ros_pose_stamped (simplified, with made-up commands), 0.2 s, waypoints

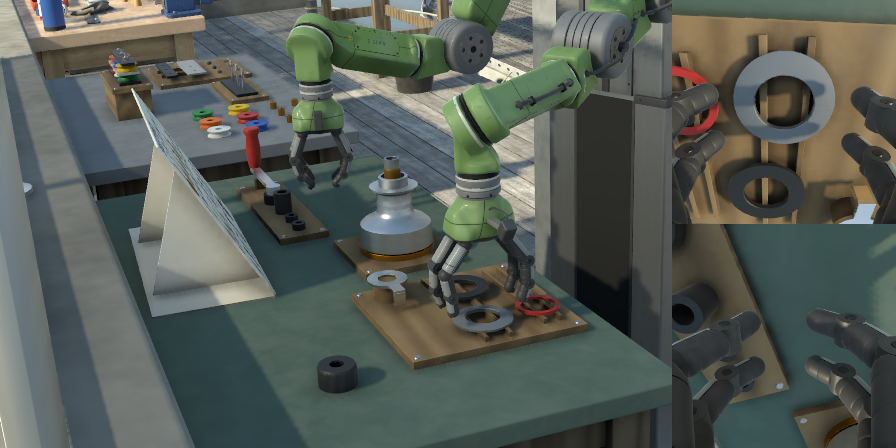R 403 -260 78, 0 0 -100, -80 60 0, 30, tips 18 -23 146, 18 23 146, -18 23 146, -18 -22 146. L 543 288 56, 0 0 -100, 95 -32 0, 87, tips 19 52 146, 18 -52 147, -18 -52 147, -18 52 147. Base. Camera 1526 1302 686, -56 -76 -34, -79 61 -7
right_pose: {position: {x: 0.4030, y: -0.2604, z: 0.0783}, orientation: {x: 0.450, y: -0.893, z: 0.001, w: 0.000}}
right_gripper: {position: 0.0295}
right_thumb: {thumb_x: 0.0181, thumb_y: -0.0227, thumb_z: 0.1462}
right_index: {index_x: 0.0184, index_y: 0.0229, index_z: 0.1464}
right_middle: {middle_x: -0.0184, middle_y: 0.0231, middle_z: 0.1465}
right_ring: {ring_x: -0.0184, ring_y: -0.0223, ring_z: 0.1462}
left_pose: {position: {x: 0.5435, y: 0.2879, z: 0.0561}, orientation: {x: -0.813, y: -0.582, z: 0.001, w: 0.001}}
left_gripper: {position: 0.0874}
left_thumb: {thumb_x: 0.0189, thumb_y: 0.0517, thumb_z: 0.1463}
left_index: {index_x: 0.0184, index_y: -0.0517, index_z: 0.1466}
left_middle: {middle_x: -0.0184, middle_y: -0.0517, middle_z: 0.1466}
left_ring: {ring_x: -0.0184, ring_y: 0.0519, ring_z: 0.1469}
base: {forward: 0.0000, left: 0.0000, turn_left: 0.000}

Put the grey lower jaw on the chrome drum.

right_pose: {position: {x: 0.4030, y: -0.2602, z: 0.0783}, orientation: {x: 0.450, y: -0.893, z: 0.001, w: 0.000}}
right_gripper: {position: 0.0296}
right_thumb: {thumb_x: 0.0181, thumb_y: -0.0228, thumb_z: 0.1462}
right_index: {index_x: 0.0184, index_y: 0.0235, index_z: 0.1465}
right_middle: {middle_x: -0.0184, middle_y: 0.0232, middle_z: 0.1464}
right_ring: {ring_x: -0.0184, ring_y: -0.0227, ring_z: 0.1463}
left_pose: {position: {x: 0.5437, y: 0.2874, z: 0.0523}, orientation: {x: -0.813, y: -0.582, z: 0.001, w: 0.001}}
left_gripper: {position: 0.0875}
left_thumb: {thumb_x: 0.0189, thumb_y: 0.0519, thumb_z: 0.1463}
left_index: {index_x: 0.0184, index_y: -0.0517, index_z: 0.1464}
left_middle: {middle_x: -0.0184, middle_y: -0.0517, middle_z: 0.1465}
left_ring: {ring_x: -0.0184, ring_y: 0.0516, ring_z: 0.1469}
base: {forward: 0.0000, left: -0.0001, turn_left: 0.000}
